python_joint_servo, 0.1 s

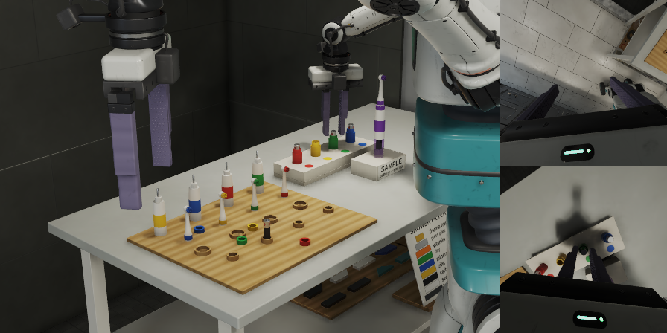R joints 74 89 -103 70 -83 60 -130, 321 -685 88, 2 -7 -100, -94 -33 0, 29. L joints -33 129 32 83 123 -87 13, 471 422 392, 0 0 -100, 0 -100 0, 128. Torso joints 388. Base. Camera 178 1340 769, 16 -92 -36, -99 -17 -2
right.servo_j([1.288, 1.553, -1.797, 1.217, -1.445, 1.048, -2.263])
right.gripper.move(0.029)
left.servo_j([-0.572, 2.254, 0.555, 1.443, 2.143, -1.523, 0.235])
left.gripper.move(0.128)
torso.move(0.388)
base.move(0.000, 0.000, 0.000)

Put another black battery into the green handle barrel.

right.gripper.move(0.032)
